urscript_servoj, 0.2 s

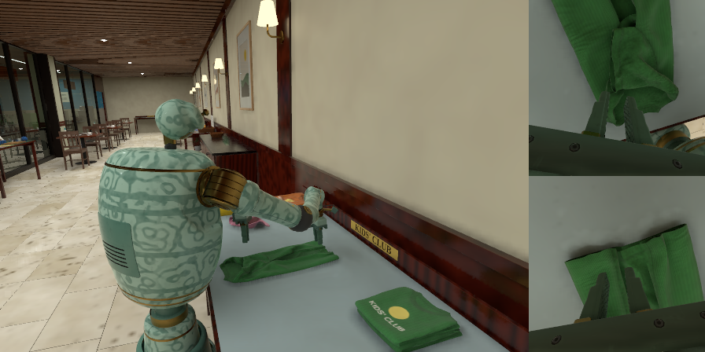R joints 63 20 -47 56 76 -107 93, 622 -257 52, 10 -7 -99, -60 -80 0, 22. L joints 65 8 -76 101 106 -116 63, 358 -55 108, -12 -16 -98, -87 -45 18, 21. Torso joints 323. Base. Camera -545 -838 659, 78 58 -23, 59 -80 -3
servoj([1.0997, 0.3568, -0.8288, 0.9690, 1.3341, -1.8724, 1.6271]) # right
rq_move(204) # right
servoj([1.1366, 0.1464, -1.3254, 1.7699, 1.8498, -2.0275, 1.1042]) # left
rq_move(207) # left
set_torso([0.323])
set_base([0.000, 0.000, 0.0000])

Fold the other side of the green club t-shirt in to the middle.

servoj([1.1066, 0.3785, -0.8210, 1.0217, 1.3792, -1.9445, 1.6319]) # right
set_base([0.000, 0.000, 0.0001])
